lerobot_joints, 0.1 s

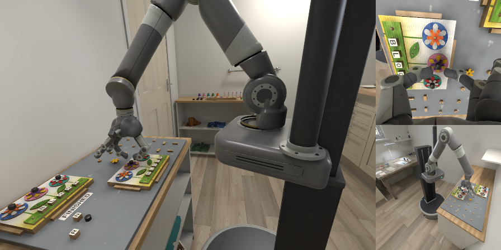R joints -14 26 15 119 -23 39 9, 489 216 71, 5 1 -100, 94 34 6, 23, tips 0 -24 158, 30 124 157, 0 22 160, -30 120 161. Torso joints 725. Base. Camera -38 593 401, 52 -79 -32, -84 -54 -5
{"j1.pos": -14.5, "j2.pos": 26.3, "j3.pos": 14.6, "j4.pos": 118.7, "j5.pos": -23.0, "j6.pos": 38.6, "j7.pos": 8.7, "grip.pos": 15, "thumb_x.pos": 0.0, "thumb_y.pos": -23.8, "thumb_z.pos": 157.7, "index_x.pos": 30.3, "index_y.pos": 124.2, "index_z.pos": 157.3, "middle_x.pos": 0.0, "middle_y.pos": 22.1, "middle_z.pos": 160.2, "ring_x.pos": -30.3, "ring_y.pos": 119.7, "ring_z.pos": 161.4, "t1.pos": 725.2, "forward.pos": 0.0, "left.pos": 0.0, "turn_left.pos": 0.0}

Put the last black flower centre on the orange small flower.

{"j1.pos": -14.4, "j2.pos": 25.9, "j3.pos": 14.8, "j4.pos": 118.5, "j5.pos": -22.9, "j6.pos": 39.3, "j7.pos": 8.3, "grip.pos": 16, "thumb_x.pos": 0.0, "thumb_y.pos": -24.6, "thumb_z.pos": 158.2, "index_x.pos": 30.3, "index_y.pos": 124.3, "index_z.pos": 157.2, "middle_x.pos": 0.0, "middle_y.pos": 22.2, "middle_z.pos": 160.4, "ring_x.pos": -30.3, "ring_y.pos": 124.0, "ring_z.pos": 157.6, "t1.pos": 725.3, "forward.pos": -0.1, "left.pos": 0.0, "turn_left.pos": 0.0}
